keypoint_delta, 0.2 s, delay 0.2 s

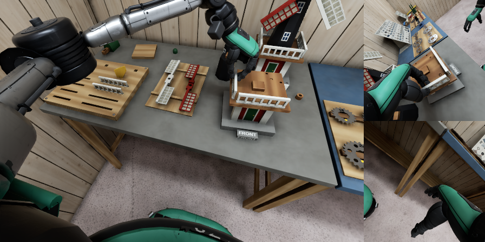R 451 647 -139, -1 100 1, 29 -1 96, 96, tips 15 -12 123, 21 106 124, 4 106 125, -13 107 122, -28 104 102. L 159 321 404, -1 100 2, -99 -1 16, 4, tips 15 -36 124, 24 -55 126, 6 -56 125, -10 -43 56, -22 -42 50. Base. Head 17 49. Camera 1316, -2 81 59, 100 3 0

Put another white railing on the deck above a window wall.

R500500500t500500500i500500500m500500500r500500500l500500500 L500501500495499501506499499t500503500i500497500m500497500r500500500l500500500 B500500500 E499499
